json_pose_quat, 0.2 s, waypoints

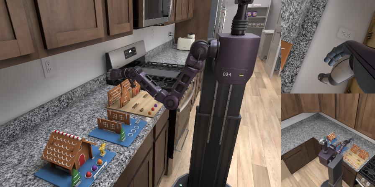R -30 -679 1140, -74 -56 -37, 57 -81 10, 28, tips 13 19 105, 18 60 105, 3 60 105, -11 60 103, -23 62 92. Base. Camera 1054 -219 1544, -88 -23 -41, -24 97 -1
{"arm": {"position": [-0.030, -0.679, 1.140], "rotation": [0.209, 0.797, 0.221, -0.521], "gripper": 0.028, "thumb": [0.013, 0.019, 0.105], "index": [0.018, 0.060, 0.105], "middle": [0.003, 0.060, 0.105], "ring": [-0.011, 0.060, 0.103], "little": [-0.023, 0.062, 0.092]}, "base": [0.000, 0.000, 0.000]}

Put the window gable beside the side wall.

{"arm": {"position": [-0.033, -0.678, 1.137], "rotation": [0.160, 0.833, 0.163, -0.503], "thumb": [0.012, 0.019, 0.105], "middle": [0.003, 0.059, 0.105]}}
